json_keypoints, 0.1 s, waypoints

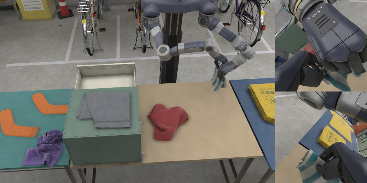R 411 251 1039, 0 -1 -100, 0 100 -1, 4, tips 16 41 122, 20 61 126, 3 59 125, -13 54 122, -28 54 109. L 512 246 1039, 0 0 -100, 1 100 0, 0, tips 22 -47 121, 23 -63 126, 4 -54 124, -13 -52 121, -28 -55 109. Base. Camera 1739 -399 2181, -70 3 -71, 7 100 -2
{"right": {"points": [411.6, 251.9, 1158.8, 411.1, 239.2, 1038.9, 411.1, 263.3, 1038.7], "thumb": [16.0, 41.3, 122.3], "index": [20.4, 61.4, 126.2], "middle": [2.8, 59.4, 125.1], "ring": [-12.9, 54.4, 122.1], "little": [-27.6, 53.9, 109.4]}, "left": {"points": [511.6, 246.5, 1158.6, 511.7, 256.2, 1038.6, 511.6, 236.2, 1038.6], "thumb": [22.4, -46.9, 120.7], "index": [23.1, -63.2, 126.2], "middle": [4.1, -53.9, 123.6], "ring": [-12.8, -52.4, 121.4], "little": [-27.8, -54.5, 109.3]}, "base": [0.0, 0.0, 0.000]}

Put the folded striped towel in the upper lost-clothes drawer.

{"right": {"points": [411.6, 251.7, 1220.6, 410.9, 241.0, 1100.6, 411.1, 261.0, 1100.5], "thumb": [21.6, 77.8, 99.7], "index": [19.4, 33.6, 113.8], "middle": [4.4, 46.4, 119.0], "ring": [-12.6, 52.1, 121.2], "little": [-27.7, 54.8, 109.4]}, "left": {"points": [511.2, 245.9, 1220.5, 511.7, 255.8, 1100.4, 511.6, 235.8, 1100.5], "thumb": [21.6, -77.2, 100.7], "index": [19.5, -35.6, 114.1], "middle": [4.7, -45.0, 118.8], "ring": [-12.8, -52.7, 121.4], "little": [-27.8, -55.1, 109.4]}, "base": [0.0, 0.2, 0.000]}
